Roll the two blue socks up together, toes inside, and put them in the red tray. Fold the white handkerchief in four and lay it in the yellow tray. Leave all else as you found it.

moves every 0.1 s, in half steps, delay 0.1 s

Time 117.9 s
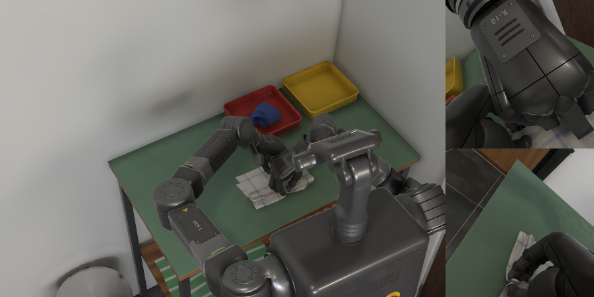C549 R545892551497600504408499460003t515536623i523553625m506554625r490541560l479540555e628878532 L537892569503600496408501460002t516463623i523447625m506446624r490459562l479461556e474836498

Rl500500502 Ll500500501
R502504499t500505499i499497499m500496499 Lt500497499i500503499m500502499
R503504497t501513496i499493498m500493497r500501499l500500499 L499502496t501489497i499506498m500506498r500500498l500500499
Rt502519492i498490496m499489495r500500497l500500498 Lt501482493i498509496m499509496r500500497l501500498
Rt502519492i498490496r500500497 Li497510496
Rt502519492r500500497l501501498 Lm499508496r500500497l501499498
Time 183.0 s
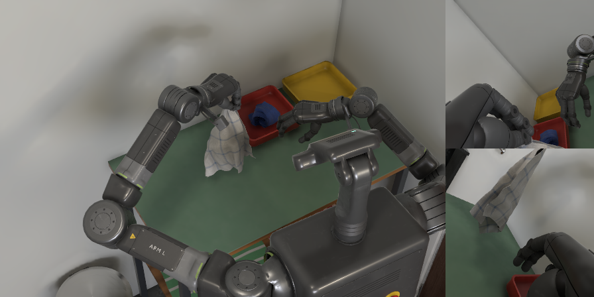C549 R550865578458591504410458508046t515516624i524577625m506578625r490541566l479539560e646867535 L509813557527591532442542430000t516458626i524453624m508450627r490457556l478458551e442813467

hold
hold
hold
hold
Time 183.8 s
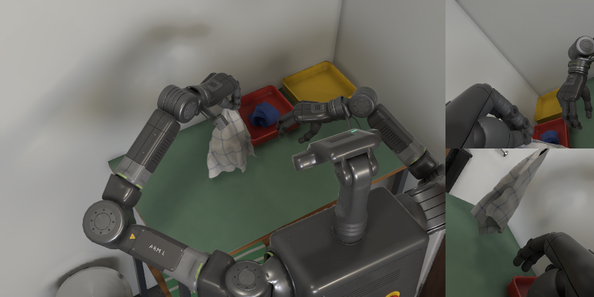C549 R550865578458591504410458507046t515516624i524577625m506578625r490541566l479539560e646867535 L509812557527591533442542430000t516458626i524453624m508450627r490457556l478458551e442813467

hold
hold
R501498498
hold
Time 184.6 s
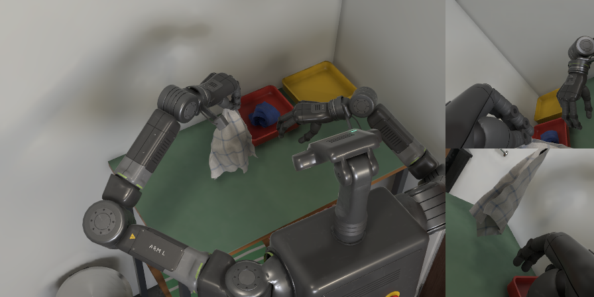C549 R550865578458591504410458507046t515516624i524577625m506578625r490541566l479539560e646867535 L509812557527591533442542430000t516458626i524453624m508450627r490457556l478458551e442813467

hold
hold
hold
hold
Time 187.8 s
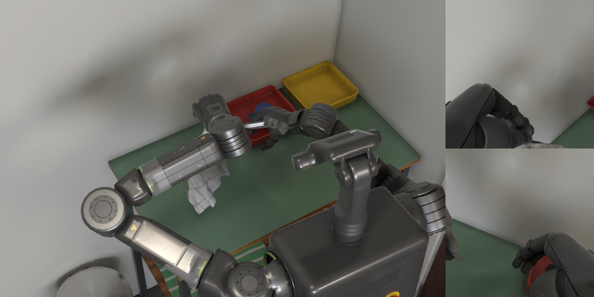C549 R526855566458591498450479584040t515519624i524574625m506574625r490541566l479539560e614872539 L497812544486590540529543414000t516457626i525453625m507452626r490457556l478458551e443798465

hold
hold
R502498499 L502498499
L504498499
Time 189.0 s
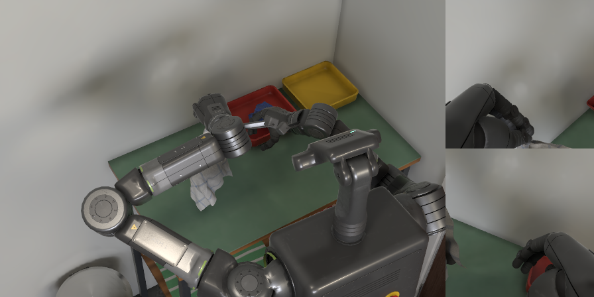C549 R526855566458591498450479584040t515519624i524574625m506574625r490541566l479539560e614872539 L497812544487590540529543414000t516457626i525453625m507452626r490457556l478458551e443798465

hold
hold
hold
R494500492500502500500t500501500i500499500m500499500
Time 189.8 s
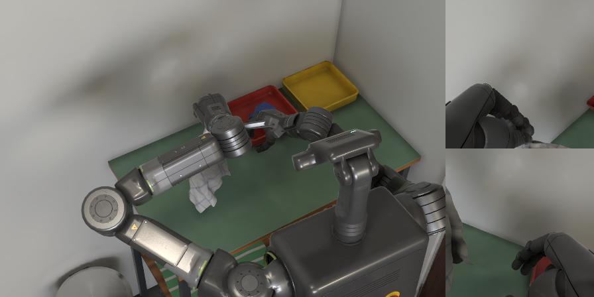C549 R523856563458591499453479586033t515523624i524570625m506571625r490541566l479539560e610873538 L497812544486590540529543414000t516457626i525453625m507452626r490457556l478458551e443798465

R458504465500506500500t500503500m500496500
R464502473m500499500l500500499e472492505
R468502481t501512497i499494498m500495498r500500498l500500498e486482519
R475500487t500501500i500499500m500500501r500499500l501500500e491480518 L502498499e501494498
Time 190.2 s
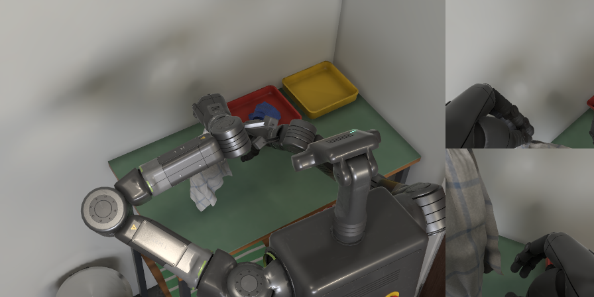C549 R513857556458591500456480588025t515526624i524566625m506567625r490541566l479539560e601873536 L497812544487590540529543414000t516457626i525453625m507452626r490457556l478458551e443798466

R478500490t500507498i500497499m500496499r500500499l501500499e490484512
R482498491t499495501i501503501m500502501r500500501l500500501e493486511
R489498493m500501501e497488510
R497498497t500495502i500503501m500502501e500494506
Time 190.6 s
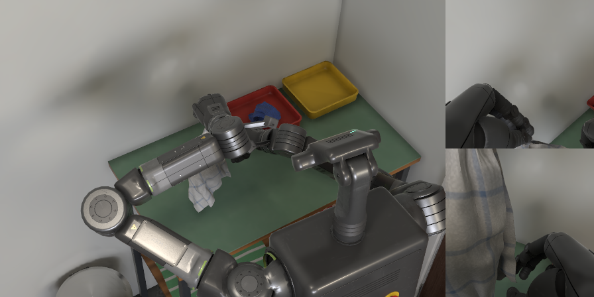C549 R508857554458591500456479588017t515532623i524563624m506565624r490540565l479539559e599869540 L497812544487590540529543414000t516457626i525453625m507452626r490457556l478458551e443798465

Rt500498501e501498502
R502498499
hold
hold
hold
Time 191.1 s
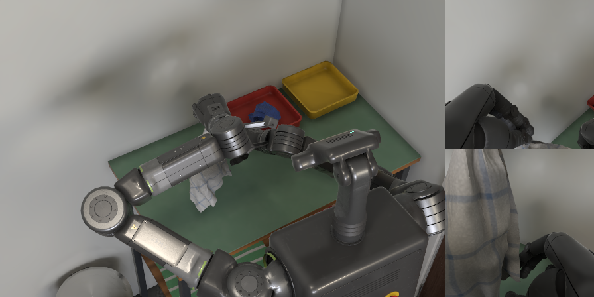C549 R507857554458591500456479588024t515527624i524566625m506566625r490540566l478539560e600868541 L497812544487590540529543414000t516457626i525453625m507452626r490457556l478458551e443798465

R500496500t500503500i500497500m500497500
Rt500505500i500495500m500495500
R498492499t500505500i500495500m500495500
R498490499t500504500i500495500m500495500
R498490499t500504500i500495500m500495500
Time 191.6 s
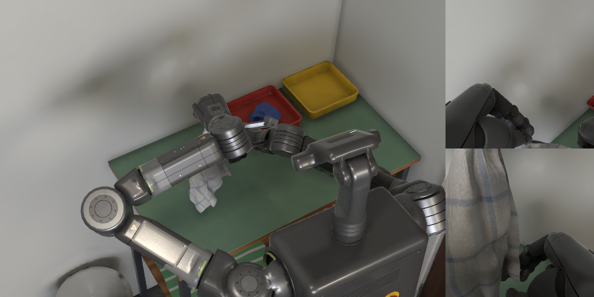C549 R506856554458591500456479588014t515532624i524561625m506562625r490540566l478539560e599868541 L497812544487590540529543414000t516457626i525453625m507452626r490457556l478458551e443798465

R499492498t500504500i500495500m500495500
Rt500504500i500494500m500495500
Rt500504500i500494500m500495500
Rt500504500i500494500m500494500
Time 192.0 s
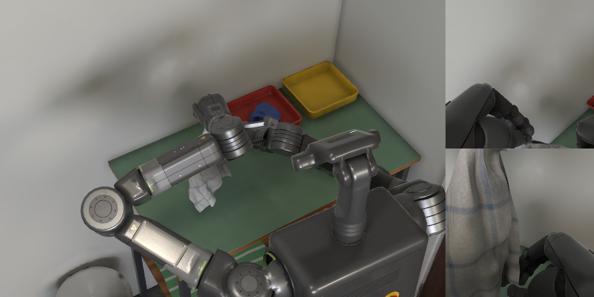C549 R506855554458591500456480588003t515537624i524555626m506555626r490540566l478539560e598867541 L497812544487590540529543414000t516457626i525453625m507452626r490457556l478458551e443798465

Rt500505500i500494499m500494500
Rt500505500i500494499m500494500
R502498501t500506499
Rt500507499i499498499m500497498
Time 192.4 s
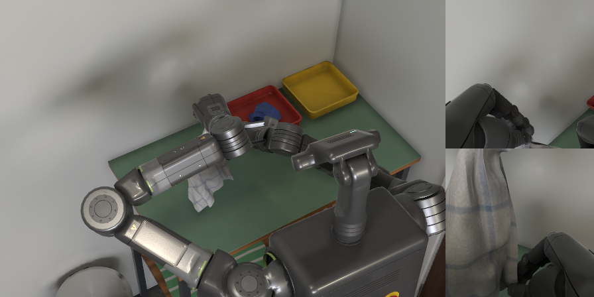C549 R506855554458591500456479588000t515538626i525549625m507550627r490540566l478539560e598867541 L497812544487590540529543414000t516457626i525453625m507452626r490457556l478458551e443798465

R506496502502500501500t501513496i498495498m499493496r500500499l501500499 L501498498
R511488505505500497500t502522492i496491497m498489494r500500497l501500497 L496498499
R518482509505500495500t503528488i496488495m498486492 L492498498
R525472515508500494500m498486492r500500497l501500497 L488498499
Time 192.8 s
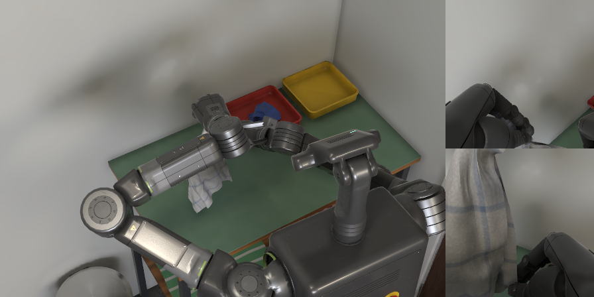C549 R507854555459591502456478587000t514539625i524549625m506550626r490540564l479539558e598867542 L496813544487590540529543414000t516457626i525453625m507452626r490457556l478458551e443798465

R530468519512502493500r500500497l500500498 L484498498
R533464522513502491500i494490496l500500498 L482498499
R535464522513500491500r500500497l500500498 L482498499
R533458522513500491500l500501498 L482500499
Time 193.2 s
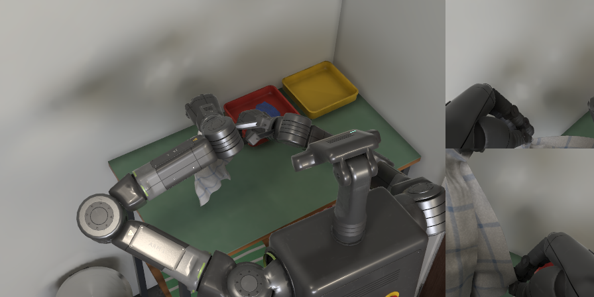C549 R514848560464593510455474586000t514541625i525548625m507549626r490540560l479539555e600862545 L492813544487591540529543414000t516457626i525453625m507452626r490457556l478458551e441799462

R530452519513500491500i496488495r500501497l500501498 L482502499
R525442515513500489500l500501498 L484504500
R521436514513500489500l500501498 L484508500
R519432514513500491500i494490496r499501499e493444527 L484510500
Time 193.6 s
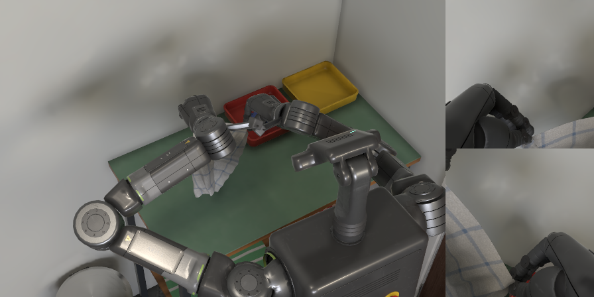C549 R520837564471594519453469583000t514540625i526547625m508549626r491541557l479541552e601855550 L488814544487590540529543414000t516457626i525453625m507452626r490457556l478458551e440801459

R520432512513500491500l500501499e496442524 L484510498
R520436512513500491500r499501499 L486510498
R518440511512500493500r500501499 L486508498
R516454509508500494500 L490506499
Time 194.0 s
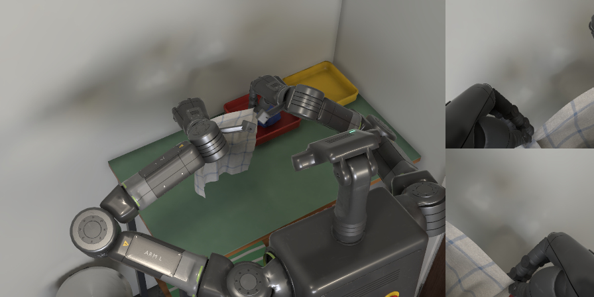C549 R523822567478593529450463579000t514541625i526548625m508549626r490542556l478542551e599840556 L484817544487590541529543414000t517457625i525452625m508452626r490457556l478458551e438804455

R513468506505502495500r500501499 L492504500
R511484505 L492502498
R509494505
hold
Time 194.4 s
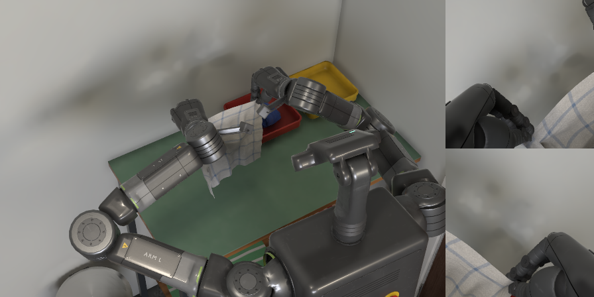C549 R524818568480593531450463578000t515541625i526548625m508549626r490543556l478542551e598837557 L484818545487590541528543414000t517456625i525451625m508451627r490457556l478458551e438804455

hold
hold
hold
hold
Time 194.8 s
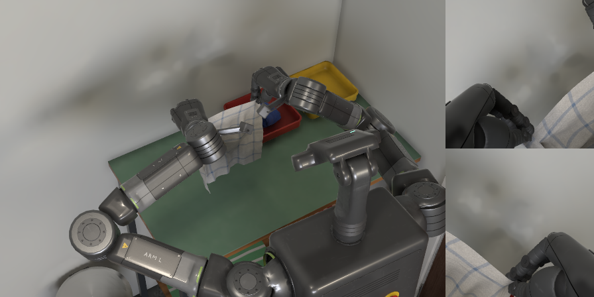C549 R524817568480593532450463578000t515541625i526548625m508549626r490543556l478542551e598837557 L484817545488590541528543414000t517456625i525451625m508451627r490457556l478458551e438805455

hold
hold
hold
hold
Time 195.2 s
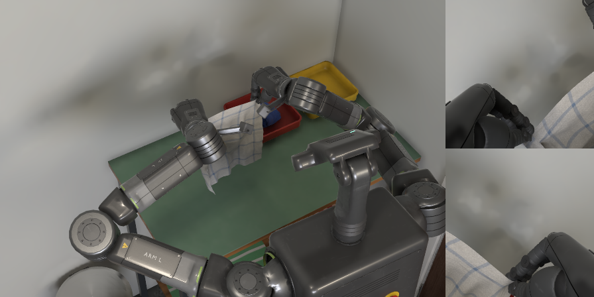C549 R524817568480593532450463578000t515541625i526548625m508549626r490543556l478542551e598837557 L484817545488590541528543414000t517456625i525451625m508451627r490457556l478458551e438805455

hold
hold
hold
hold
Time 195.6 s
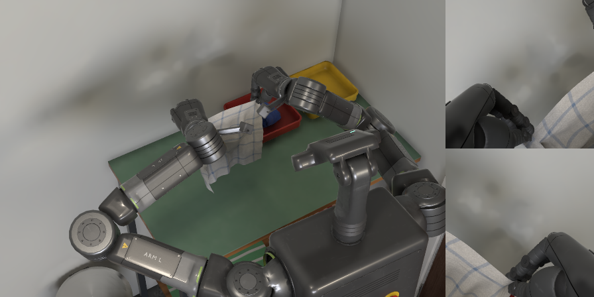C549 R524817568480593532450463578000t515541625i526548625m508549626r490543556l478542551e598837557 L484817545488590541528543414000t517456625i525451625m508451627r490457556l478458551e438805455

hold
hold
hold
hold
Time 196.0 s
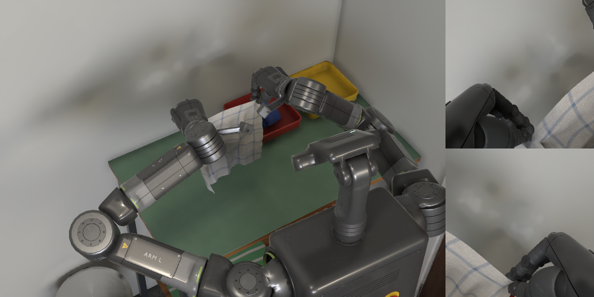C549 R524817568480593532450463578000t515541625i526548625m508549626r490543556l478542551e598837557 L484817545488590541528543414000t517456625i525451625m508451627r490457556l478458551e438805455

hold
hold
R505500497496500499500e505494504 L496500493494498500500
R505504491493500496500e503486505 L497504489486498498500
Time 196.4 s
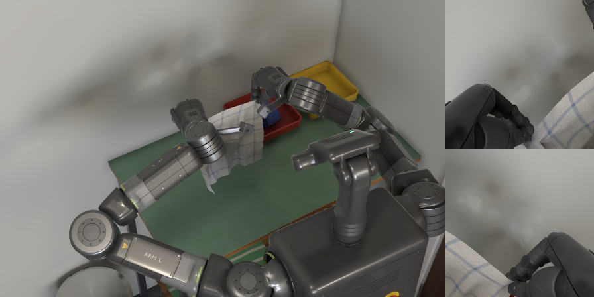C549 R524818568480593531450463578000t515541625i526548625m508549626r490543556l478542551e598837557 L484818544488591541528542414000t517456625i525451625m508451627r490457556l478458551e438805455

R503512482488500492500e499480504 L497510481479498494500
R501520473482500489500e499478504 L501520473473498493500
R505530466478502488500e505478505 L505530466471498492500
R508542463479502486500e514478508 L508540463471498492500
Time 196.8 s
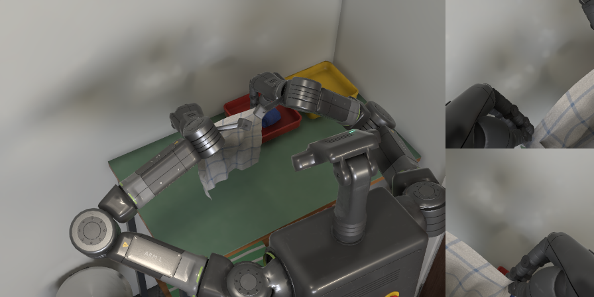C549 R524821563486597522447474581000t515541625i526548625m508549626r490543556l478542551e597833558 L485821540492596526531527409000t517456625i525451625m508451627r490457556l478458551e438803455

R509550467478500488500e523480508 L507548467475500493500
R506552477480500488500e525482507 L503552476479500494500
R498552499486500492500e529484508 L493552496484500498500
R486550521491500495500e531482509 L483550518488500499500
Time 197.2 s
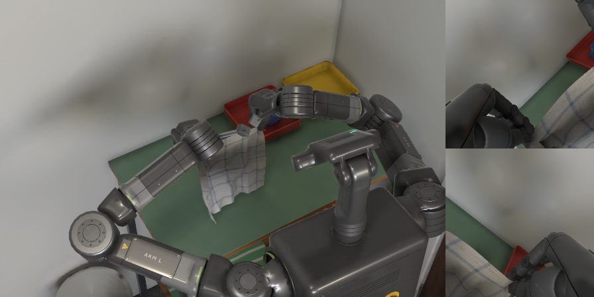C549 R525832556496600508446491584000t515541625i526548625m508549626r490543556l478542551e601828559 L486832534497600509532510406000t517456625i525451625m508451627r490457556l478458551e437805455

R481552538494500498500e526490505 L476550535
R477550547496500499500e515506500 L473550544
R476554549e505522497 L471552546498500499500
R474558549e499528496 L471556546
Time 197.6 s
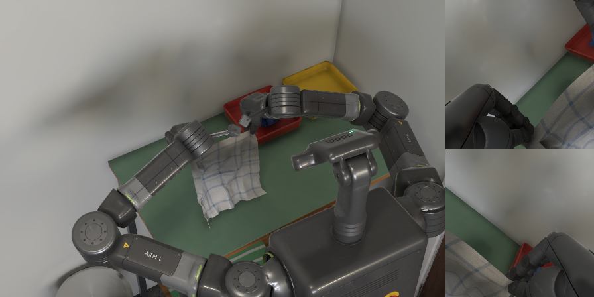C549 R520843565498600505446495584000t515541625i526548625m508549626r490543556l478542551e605826560 L481843542498600505531506405000t517456625i525451625m508451627r490457556l478458551e438810457

R474562549498500499500 L471560546498498501500
R476560549 L471560546
R476562549 L470560548e507522519
R477562547 L471560546500500500500
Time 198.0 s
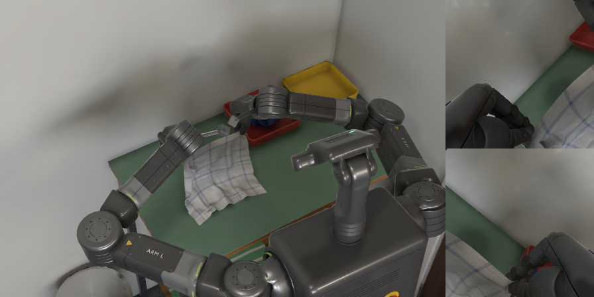C549 R514855575499600503446496584000t515541625i526548625m508549626r490543556l478542551e604832559 L474856552499600504532504405000t517456625i525451625m508451627r490457556l478458551e439816461

R477562546498500499500 L472558542498500499500
R478560544 L472558540
R480560542 L475558539
R481560540499502502500 L475560539
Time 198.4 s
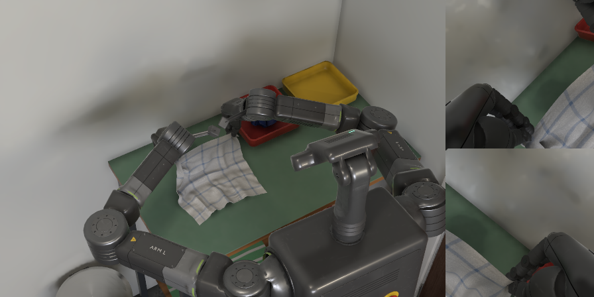C549 R508868585499600502446498584000t515541625i526548625m508549626r490543556l478542551e600837558 L469868562500600503532503405000t517456625i525451625m508451627r490457556l478458551e441821465

R483558539 L477556537498500501500
R484554537500500500500e478512490 L478550533
R487550534e477508492 L479546530
R486544529 L480540526
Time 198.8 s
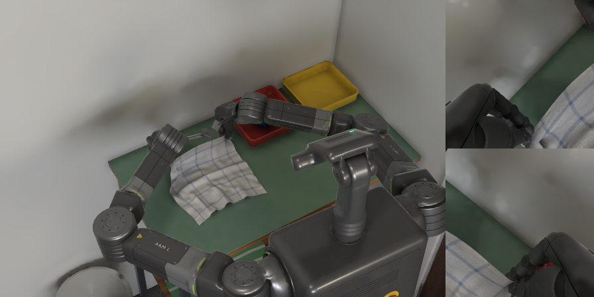C549 R503880593499600502446498584000t515541625i526548625m508549626r490543556l478542551e596840556 L464880570500600501532501405000t517456625i525451625m508451627r490457556l478458551e445827470

R489540524 L483538522
R492534523 L486530519
R495526517 L490524514
R499516512 L492514508
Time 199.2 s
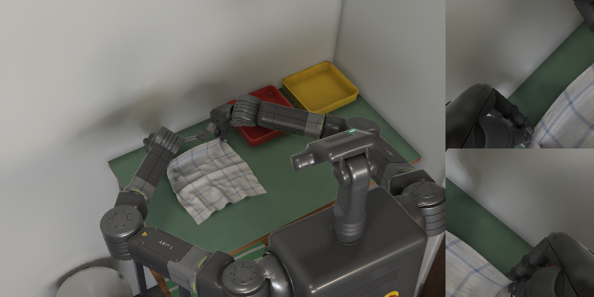C549 R500887598499600501446498584000t515541625i526548625m508549626r490543556l478542551e591842554 L461888575500600502532502405000t517456625i525451625m508451627r490457556l478458551e448831474

R502508507 L495506503
hold
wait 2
Lt500479491i496509496m497511493r499500501l500500501
Lt499496497i498499500m499498497r500501504
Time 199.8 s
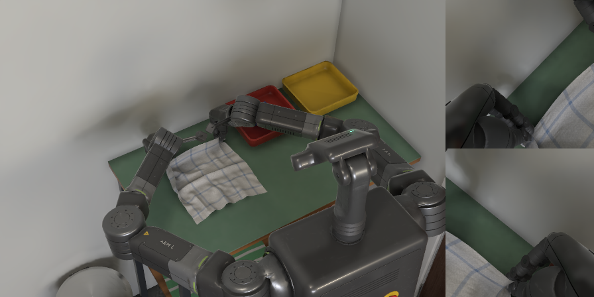C549 R500889599499600502446498584000t515541625i526548625m508549626r490543556l478542551e589843553 L461889576500600502532502405000t517456625i525451625m508451627r490457556l478458551e449832475

L499498498t498516500i499484501m500482500r500502508l501501504
Lt498521500i499481501m500482499r500501506l501502505
Lt497524499i500484500m498480499
R501500496 Lt499512499i499490499m498491499r500500502
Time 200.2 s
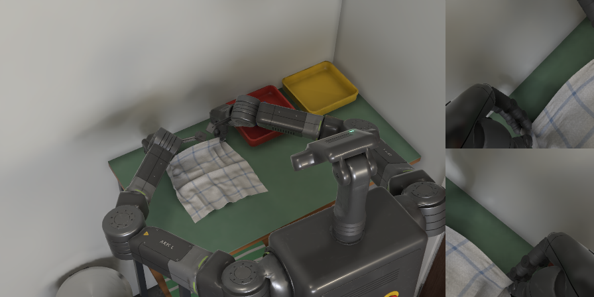C549 R500889599499600502446498584000t515541625i526548625m508549626r490543556l478542551e590843553 L460889576499600502532502405014t516467625i525438626m508437626r490459563l478459555e449832475

Lt500504500m499497500r500500502l500500502
Lr500500502
Ll500500502
L502496501r500501501
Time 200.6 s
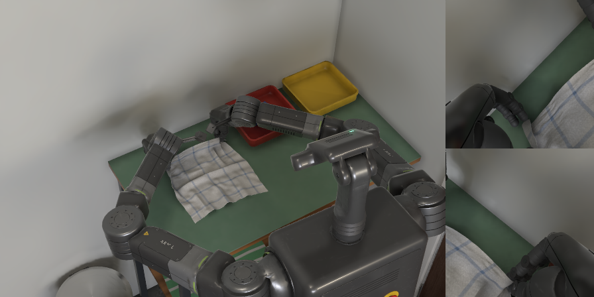C549 R500889599499600502446498584000t515541625i526548625m508549626r490543556l478542551e590843553 L460889576499600502532502405035t515478624i524429625m506428625r490459565l478460558e449832475

hold
Ll501501501
L502498501
hold
L502498501
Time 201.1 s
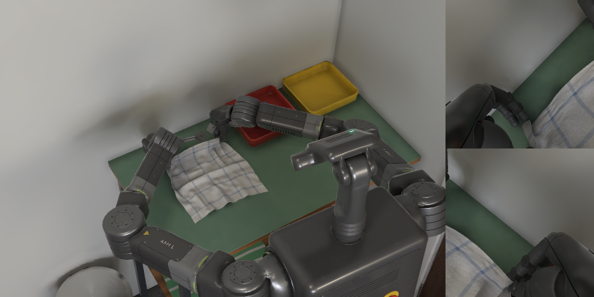C549 R500889599499600502446498584000t515541625i526548625m508549626r490543556l478542551e590843553 L460889576499600502532502405034t515478625i524429625m506429625r490460566l479461559e449832476

L502496501
L502496501
L502496501
L502498501
L501496502
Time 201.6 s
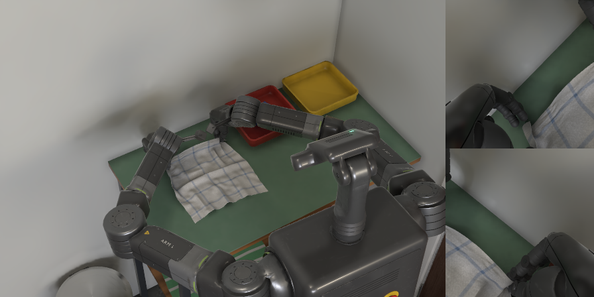C549 R500889599499600502446498584000t515541625i526548625m508549626r490543556l478542551e590843553 L460889577499600502532502405034t515478625i524429625m506429625r490460566l479461560e449832476

L500494500
L500486500e501488504
L501480498
L502474499500504500500
